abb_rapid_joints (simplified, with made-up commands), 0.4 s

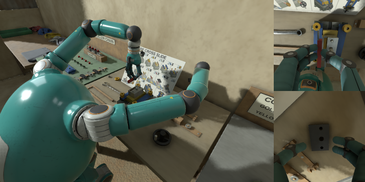R joints 109 61 -73 55 -86 92 -128, 655 -335 878, 0 0 -100, 84 -54 0, 54, tips 0 -36 135, 12 35 135, -12 35 135. L joints 146 37 -83 90 -59 91 -6, 419 -61 1040, 0 0 -100, 0 -100 0, 4, tips 0 11 145, 12 -11 146, -12 -10 147. Torso joints 378. Base. Camera -59 -533 1453, 58 54 -61, 69 -72 2
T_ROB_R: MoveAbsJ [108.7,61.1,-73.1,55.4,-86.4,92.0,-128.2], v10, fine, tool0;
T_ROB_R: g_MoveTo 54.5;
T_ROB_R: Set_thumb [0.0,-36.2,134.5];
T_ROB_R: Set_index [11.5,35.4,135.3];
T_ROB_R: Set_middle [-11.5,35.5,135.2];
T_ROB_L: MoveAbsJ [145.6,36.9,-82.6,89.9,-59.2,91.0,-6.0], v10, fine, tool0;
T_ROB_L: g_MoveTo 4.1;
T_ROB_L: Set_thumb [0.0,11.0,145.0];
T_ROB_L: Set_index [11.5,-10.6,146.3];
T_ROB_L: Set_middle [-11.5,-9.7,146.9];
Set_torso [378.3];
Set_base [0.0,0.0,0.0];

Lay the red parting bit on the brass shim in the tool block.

T_ROB_R: g_MoveTo 54.9;
T_ROB_R: Set_thumb [0.0,-36.4,134.5];
T_ROB_R: Set_index [11.5,35.6,135.9];
T_ROB_R: Set_middle [-11.5,35.8,135.9];
T_ROB_L: MoveAbsJ [145.4,34.0,-82.6,88.0,-59.9,90.0,-5.1], v50, fine, tool0;
T_ROB_L: g_MoveTo 0.0;
T_ROB_L: Set_thumb [0.0,-10.1,133.6];
T_ROB_L: Set_index [11.5,4.3,139.6];
T_ROB_L: Set_middle [-11.5,7.8,138.6];
Set_base [-0.1,-0.2,0.0];
